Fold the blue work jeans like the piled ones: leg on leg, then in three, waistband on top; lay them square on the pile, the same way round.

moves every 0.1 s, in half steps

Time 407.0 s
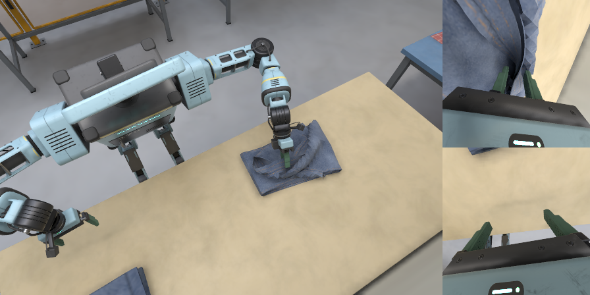C559 R375723304506600503413507450110e298677322 L559750378517583446510444418032e536693484

hold
L500500500500500500493
hold
L500500500500500500492
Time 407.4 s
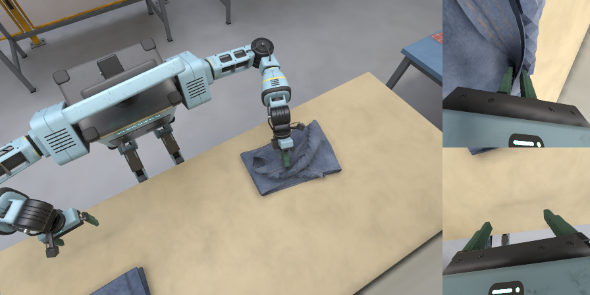C559 R375723304506600503413507450110e298677322 L559750378517583446510444418017e536693484

hold
L500500500500500500495
hold
hold
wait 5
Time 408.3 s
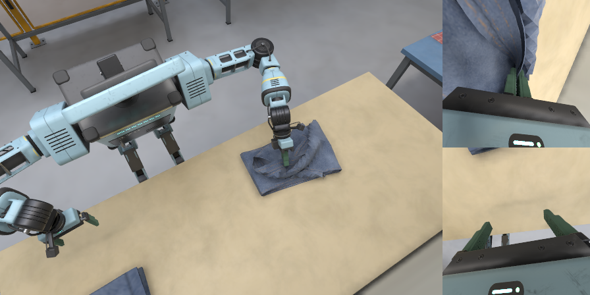C559 R375723304506600503413507450110e298677322 L559750378517583446510444418004e536693484

L497486495501498499500
L493472486504494496500
L490464478507492493500
L487464475509492492500
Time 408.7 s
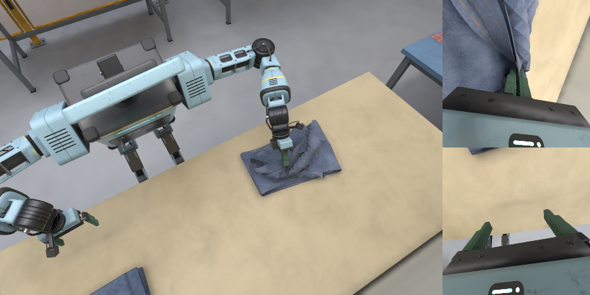C559 R375723304506600503413507450110e298677322 L558746377520583448511446417004e538692481

L488462474509492492500
L490462472508492491500
L487464470511490491500
L487468467511490491500
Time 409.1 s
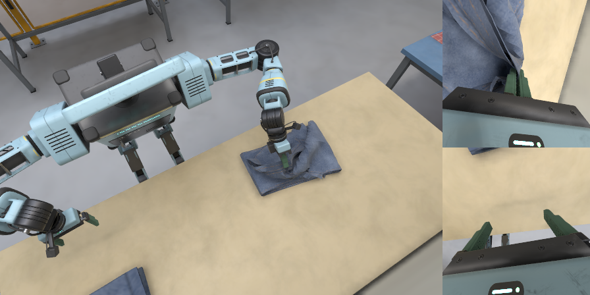C559 R375723304506600503413507450110e298677322 L555737370530585457514451414004e541687471

L488472465512490489500e515476438
L489476467512488489500
L489484464512488489500
L489488464512488489500
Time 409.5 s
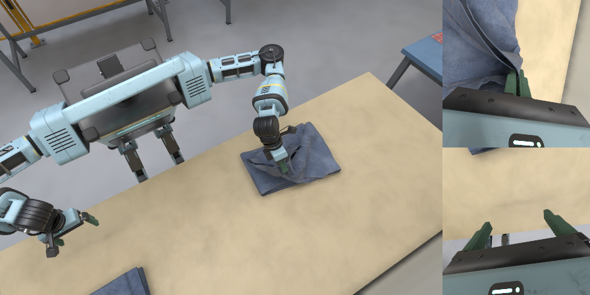C559 R375723304506600503413507450110e298677322 L553732364539586466517457411004e543681457

L489496464512488489500
L492502464512488489500
L492510464512490489500
L492514464512490489500
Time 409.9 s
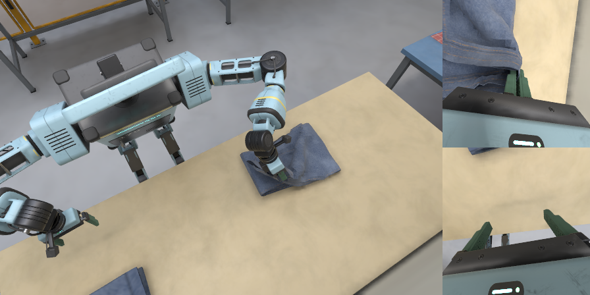C559 R375723304506600503413507450110e298677322 L550733355549585479522465409004e543676441

L494518465512488489500
L495522466511488491500
L495526466511490491500
L495530469509492492500e485510439
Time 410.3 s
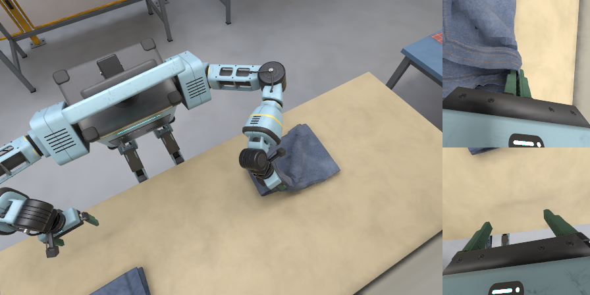C559 R375723304506600503413507450110e298677322 L549738347557582491527471408004e540675425

L498530472509492492500e485518444
L498530475507492493500e484516449
L499530477507494493500
L499526480505494494500
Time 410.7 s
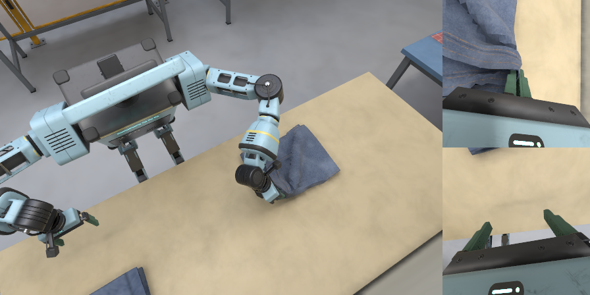C559 R375723304506600503413507450110e298677322 L549744342562579499531475408004e536678414

L499516489
L498504496501500499500
L500500500
hold
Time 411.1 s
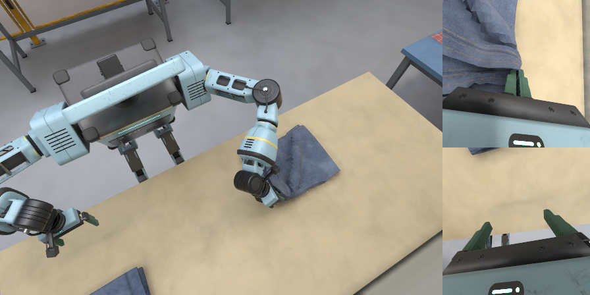C559 R375723304506600503413507450110e298677322 L549746340563578501532476408004e535679411

hold
hold
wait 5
L500512497
L500526497
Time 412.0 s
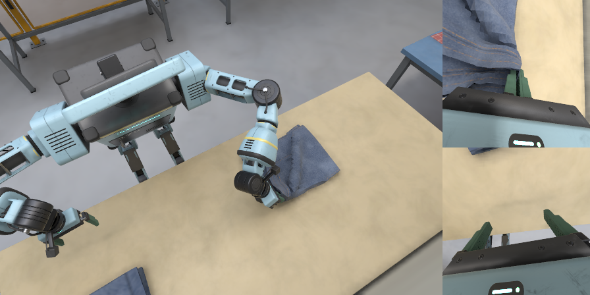C559 R375723304506600503413507450110e298677322 L549748340563578501532476408004e535679411

L500530497
L501526496
L501524496
L501522499
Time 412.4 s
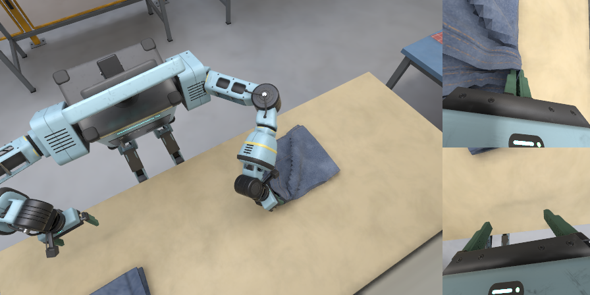C559 R375723304506600503413507450110e298677322 L549754340563578501532476408004e534682409

L501514499
L499508499500500500514e501510501
L499504499500500500504
L500502500500500500503
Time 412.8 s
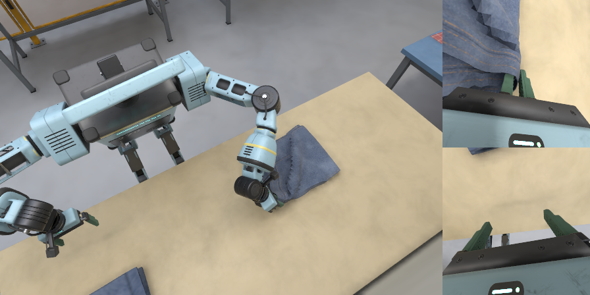C559 R375723304506600503413507450110e298677322 L549756339563578501532475408006e534684408

hold
hold
hold
L500502500500500500507
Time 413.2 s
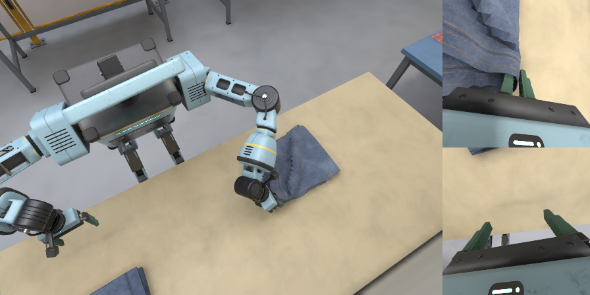C559 R375723304506600503413507450110e298677322 L549756339563578501532475408018e534684408

hold
L500500500501500501503
L497498500
L496494499
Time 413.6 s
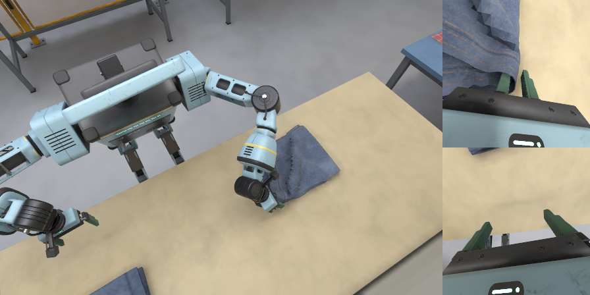C559 R375723304506600503413507450110e298677322 L549755339563578502532476408022e534684408

L489488498
L481480497
L477472496
L474468496500500500503
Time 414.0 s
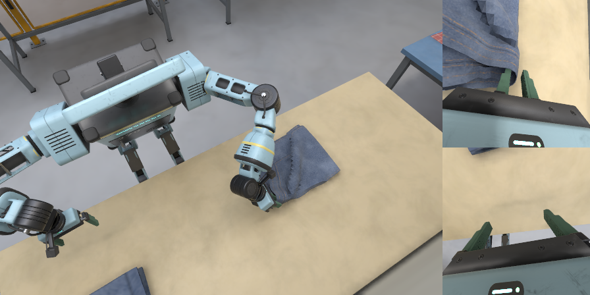C559 R375723304506600503413507450110e298677322 L545751339563578501532476408023e534681407

L472466499
L473466500
L478468504499502501500e502488507
L482472508502508504503
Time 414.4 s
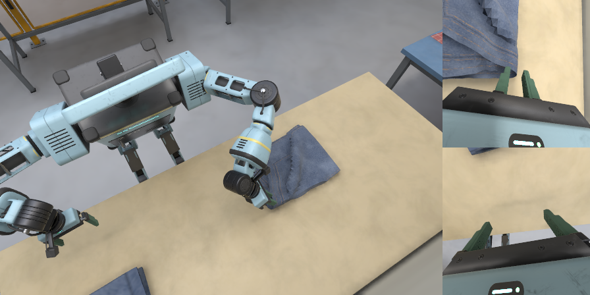C559 R375723304506600503413507450110e298677322 L540744339562578501531476408025e533678408

L488474511507516507500
L491476513509524511503
L491476516511530512500
L493474517511532512500
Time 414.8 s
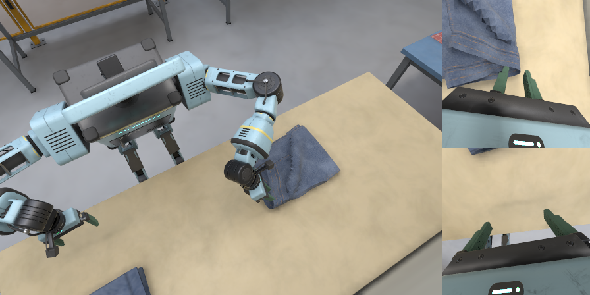C559 R375723304506600503413507450110e298677322 L537738342556583495514485402031e535674414

L493476517511530512500
L494478519511530512505e515496543
L496478520511530512500
L496484523511530512503
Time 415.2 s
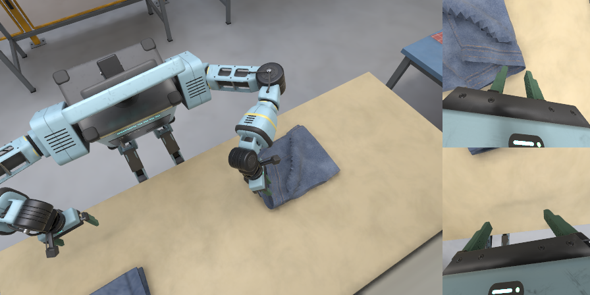C559 R375723304506600503413507450110e298677322 L536733346546588490492493401039e538672423

L496486520509530514500
L496490520509530514500
L496496523511530512500
L497498524511530512503
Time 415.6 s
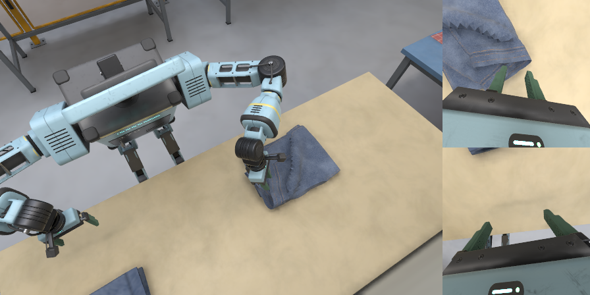C559 R375723304506600503413507450110e298677322 L535731351535593487470498405042e540672431

L499500526511530512500
L500500527511530512500e509516535
L502502528511530512500e508514534
L503502530511530512503e506510535
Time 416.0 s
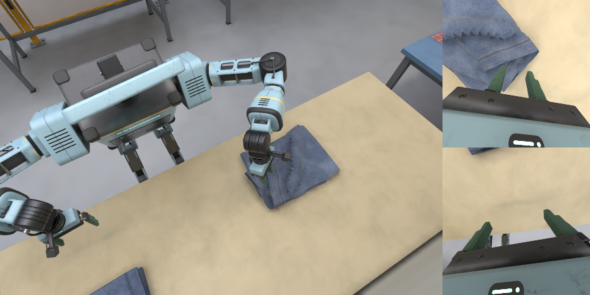C559 R375723304506600503413507450110e298677322 L535732357523596488449502414045e542674438

L505500531511530512500
L506502535511530512500
L508500536511530512500
L508500536511530512503
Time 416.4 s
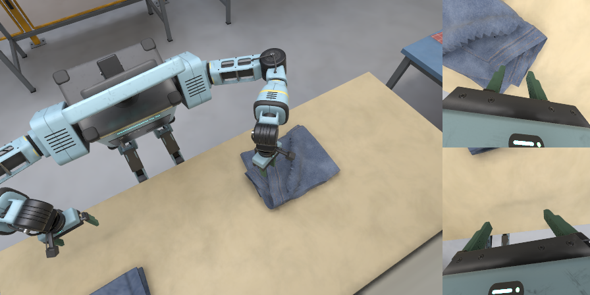C559 R375723304506600503413507450110e298677322 L537731365512599492431502428048e543675445

L511500536511530512500
L512500538511530512500
L512500540511530512500
L511502539509528511500
